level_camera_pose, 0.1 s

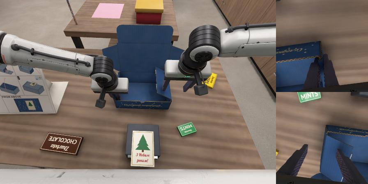R 150 423 317, 2 97 26, -100 1 5, 75. L -99 514 330, 1 97 26, -100 0 3, 9. Base. Head 0 55. Camera 551, 0 82 57, 100 0 0
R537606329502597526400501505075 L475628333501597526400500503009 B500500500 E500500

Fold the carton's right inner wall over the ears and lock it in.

R533613330501597526400500504075 L475629333501597526400500503000
